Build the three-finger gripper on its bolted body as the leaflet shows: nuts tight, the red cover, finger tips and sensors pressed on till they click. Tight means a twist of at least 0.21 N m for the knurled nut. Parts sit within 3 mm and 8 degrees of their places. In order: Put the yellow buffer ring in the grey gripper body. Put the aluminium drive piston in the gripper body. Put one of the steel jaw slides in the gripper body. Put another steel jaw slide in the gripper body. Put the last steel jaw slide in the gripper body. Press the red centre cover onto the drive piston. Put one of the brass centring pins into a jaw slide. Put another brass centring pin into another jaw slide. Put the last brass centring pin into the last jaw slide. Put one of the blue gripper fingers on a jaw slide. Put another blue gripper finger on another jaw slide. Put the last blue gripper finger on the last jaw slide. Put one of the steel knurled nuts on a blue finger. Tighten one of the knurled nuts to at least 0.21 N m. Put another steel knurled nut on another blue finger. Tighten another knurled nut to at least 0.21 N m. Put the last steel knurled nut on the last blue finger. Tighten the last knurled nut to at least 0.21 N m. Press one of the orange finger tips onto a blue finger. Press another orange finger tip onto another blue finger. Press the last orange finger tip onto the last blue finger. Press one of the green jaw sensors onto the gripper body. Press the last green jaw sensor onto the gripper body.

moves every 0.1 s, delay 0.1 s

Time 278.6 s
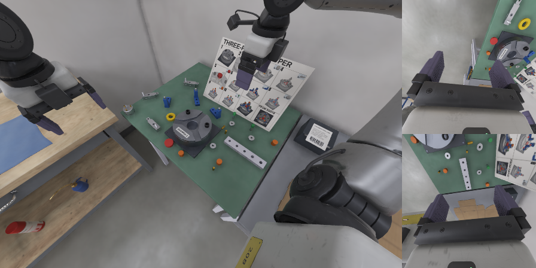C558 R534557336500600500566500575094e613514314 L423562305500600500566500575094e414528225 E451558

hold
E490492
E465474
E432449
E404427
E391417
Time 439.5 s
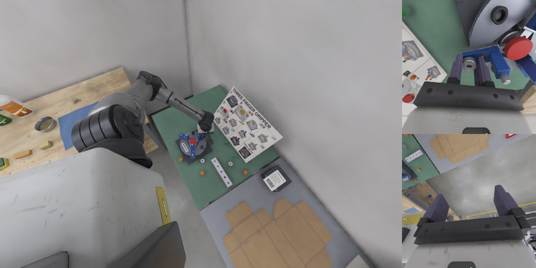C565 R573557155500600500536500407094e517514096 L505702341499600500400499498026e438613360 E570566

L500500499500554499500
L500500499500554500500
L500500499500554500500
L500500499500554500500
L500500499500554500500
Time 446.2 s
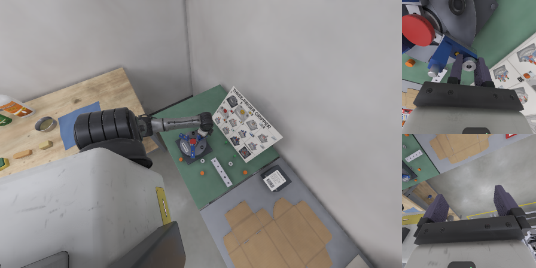C565 R573557155500600500536500407094e517514096 L505702341501600500565500576026e426644324 E570566

L500500500500554500500
L500500500500554500500e504477532
L500500500500554500500
L500500500501554500500
L501500500501553500500
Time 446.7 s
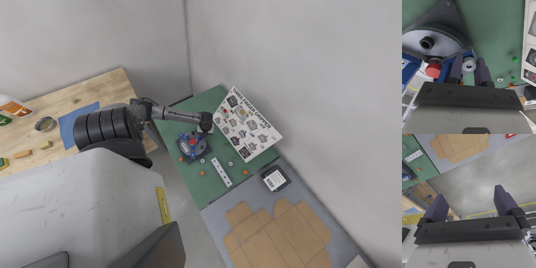C565 R573557155500600500536500407094e517514096 L505702341501600500596499472026e427630343 E570566

L501500500500554500500
L501500500500554500500
L501500500501554500500
L501500500501554500500
L501500500501554500500
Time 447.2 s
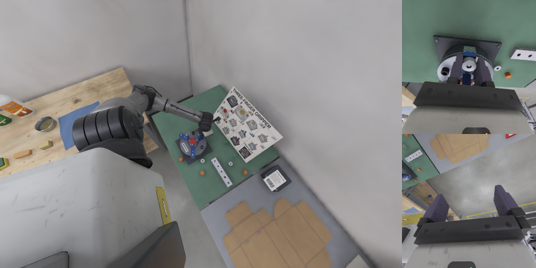C565 R573557155500600500536500407094e517514096 L505702341501600500535500406026e431623351 E570566

L501500500500553500500
L501500499500554500500
L501500499501554500500
L501500499501554500500
L501500499500554499500
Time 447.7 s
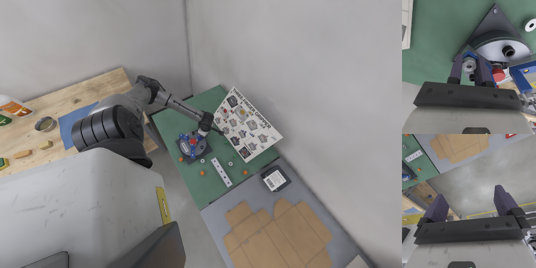C565 R573557155500600500536500407094e517514096 L505702341500600500430500428026e436616358 E570566

L501500499500554499500
L501500499500554499500
L500500499500554499500
L500500499500554499500
L500500499500554500500
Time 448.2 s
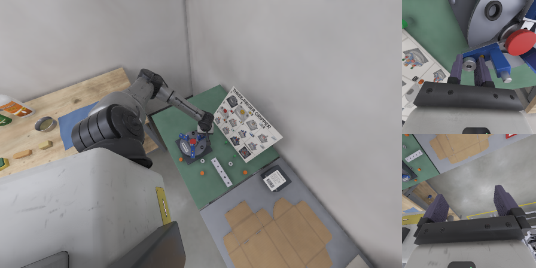C565 R573557155500600500536500407094e517514096 L505702341500600500403500523026e440611361 E570566

L500500499500554500500
L500500499500554500500
L500500499500554500500
L500500499500554500500
L500500499500554500500
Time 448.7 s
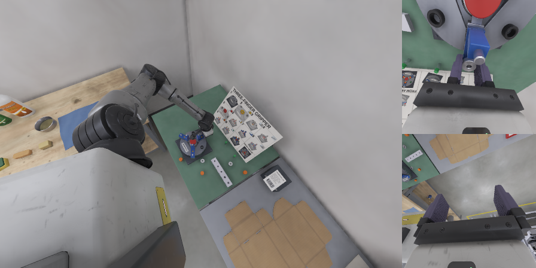C565 R573557155500600500536500407094e517514096 L505702341500600500459500591026e443608363 E570566

L500500499500543500500
L500500500500522499500
hold
L500499499500501500500
hold
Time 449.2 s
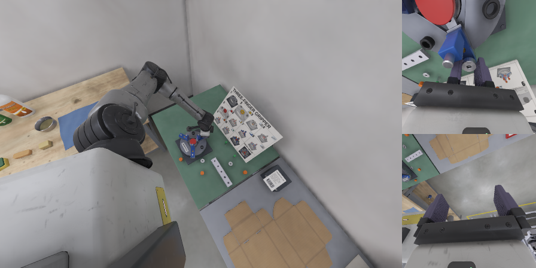C565 R573557155500600500536500407094e517514096 L505702341501600500507500600026e444606364 E570566

hold
L500500500500500500510
hold
hold
hold
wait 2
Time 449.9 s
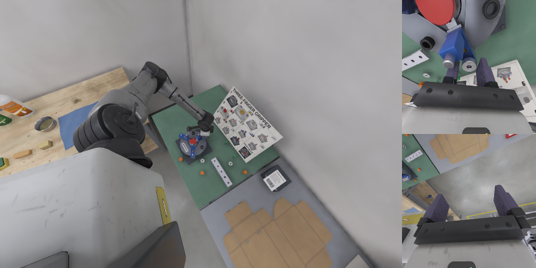C565 R573557155500600500536500407094e517514096 L505702341500600500507500600036e444606364 E570566

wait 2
L502489498500498500505
L505479495500493500500
L513481487500481500500
L521489478499469500500
L527496471499462500500
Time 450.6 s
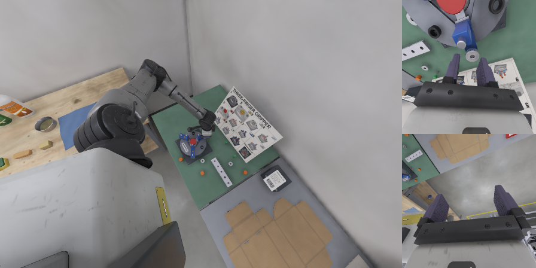C565 R573557155500600500536500407094e517514096 L509695337501600500486500599038e446607364 E570566

L528500471500459500500
L528504471500458500500
L528507471500458500500
L529509470500458500500
L528511471500458500500
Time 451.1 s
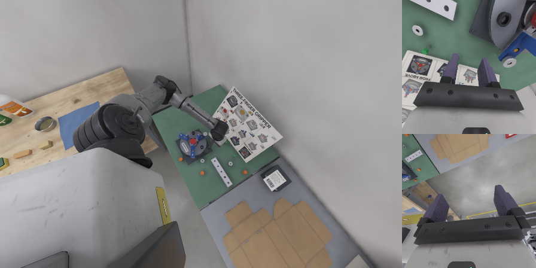C565 R573557155500600500536500407094e517514096 L523696323500600500425500566041e455619357 E570566

L528513471500459500500
L527515472500459500500
L527518472500460500500
L526520473500461500500
L524523475500465500500
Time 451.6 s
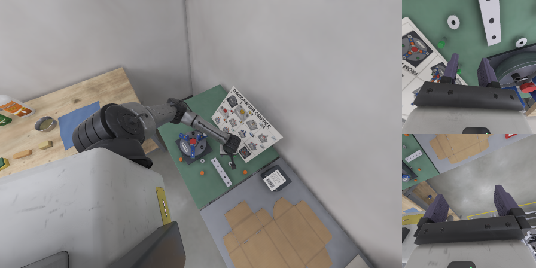C565 R573557155500600500536500407094e517514096 L539704307500600500400500494041e467636340 E570566

L521526479500470499500
L514526486501479499500
L507521493501489500500
L503512498500496500500
hold
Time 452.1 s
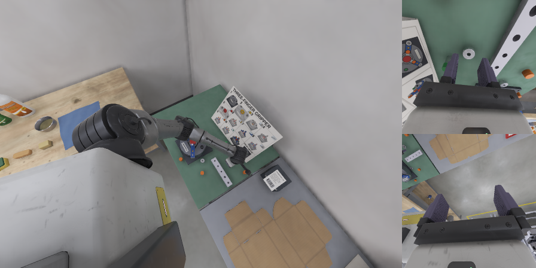C565 R573556155500600500536500407094e517514096 L549717298500600500414500448041e475645323 E570566

L500500500
hold
L500501500
L499506501
L499511501
L499513500
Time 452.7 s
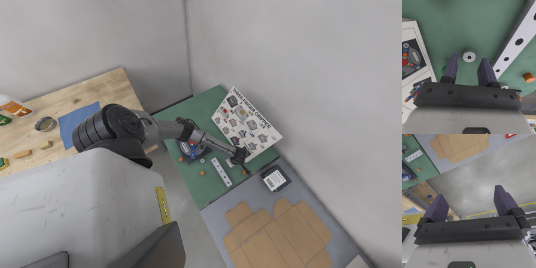C565 R573557155500600500536500407094e517514096 L549719298500600500415500448041e476645322 E570566

L500513500500500499500
L500511500
L500508500
L500504500
hold
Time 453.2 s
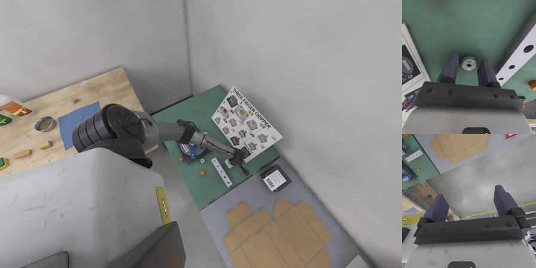C565 R573557155500600500536500407094e517514096 L549726298501600500415501448041e477646319 E570566

hold
L500500500500500500472
hold
hold
hold
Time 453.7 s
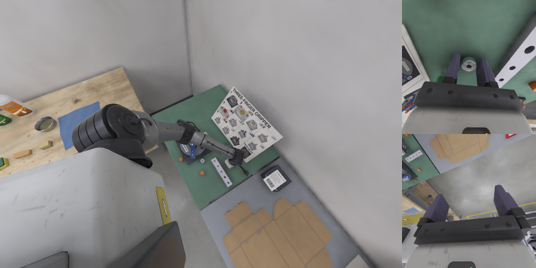C565 R573557155500600500536500407094e517514096 L549726298501600500415501448028e477646319 E570566

hold
hold
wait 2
L498490500500496500500
L495481501500490500500
L489479502500479500500
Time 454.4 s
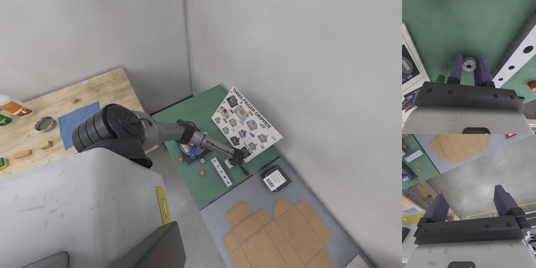C565 R573556155500600500536500407094e517514096 L548723298501600500417501444027e474646321 E570566

L484481502500467501500
L480484502500459501500
L479485503500457500500
L478486503500456500500
L478487504500456500500
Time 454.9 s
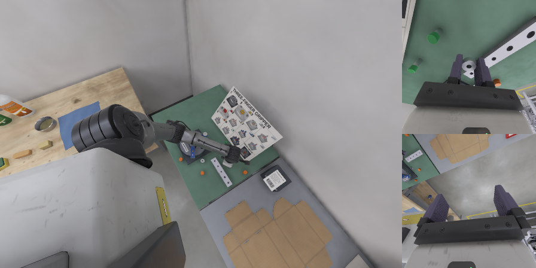C565 R573557155500600500536500407094e517514096 L538713299501600500472500404027e459650319 E570566

L479488503500456500500
L479488503500456500500
L479489502500456500500
L479489503500456500500
L479490503500456500500
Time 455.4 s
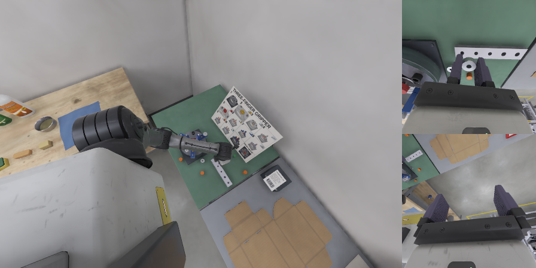C565 R573557155500600500536500407094e517514096 L526706301500600500553500415027e444654309 E570566

L479490503500456500500
L479490502500456500500
L479491503500457500500
L479492503500457500500
L479492503500456500500
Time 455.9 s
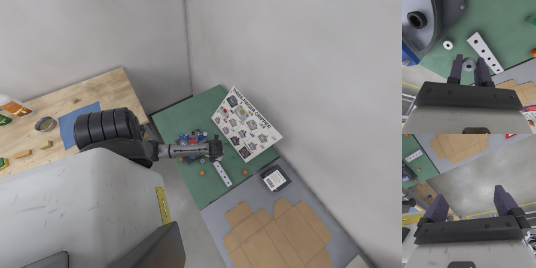C565 R573557155500600500536500407094e517514096 L516701302501600500597499475027e434656294 E570566

L480492502500456500500e489500461
L480492503500456500500
L479493503500457501500
L479494502500457501500
L480494503500456500500e502494458
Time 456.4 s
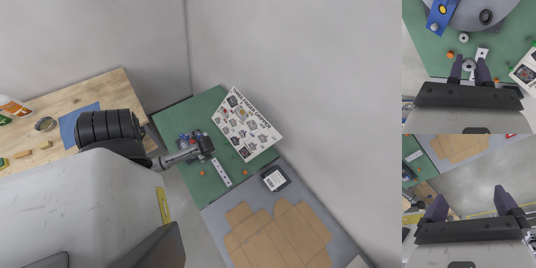C565 R573556155500600500536500407094e517514096 L503696304500600500578500563027e429655266 E570566

L480495503500456500500e502493463
L479496503500457500500e497493474
L480498503500457500500e489494488
L480500503500458500500e485495496
L482502503500461500500e486495497
